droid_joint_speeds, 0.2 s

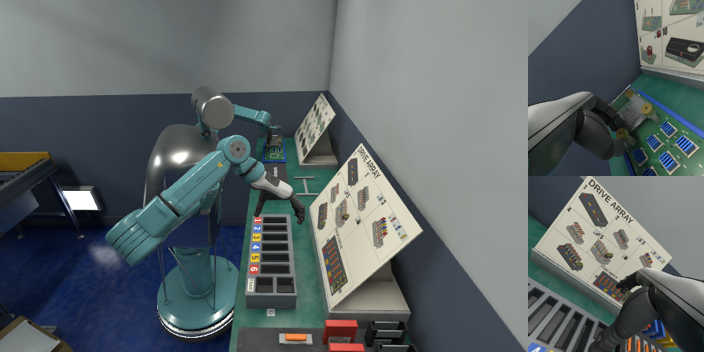R joints 84 119 -22 134 106 -88 47, 339 -420 240, 0 0 -100, 94 -35 0, 96, tips 15 -12 123, 21 106 124, 4 106 125. L joints 136 79 -119 124 54 -107 114, 478 481 64, 4 13 -99, -25 -96 -14, 25, tips 16 -27 124, 24 -67 125, 6 -66 125. Torso joints 135. Base. Camera 221 -966 701, 13 85 -52, 99 -17 -3

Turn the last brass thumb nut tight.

[0.01, 0.00, -0.01, 0.00, 0.00, 0.00, -0.01, 0.00, 0.000, 0.000, 0.000, 0.000, 0.000, 0.000, 0.000, 0.000, 0.000, 0.00, -0.01, 0.00, 0.00, 0.00, 0.00, 0.00, 0.74, 0.000, 0.000, 0.000, 0.000, 0.005, 0.000, 0.000, 0.000, 0.000, 0.000, 0.000, 0.000, 0.00]
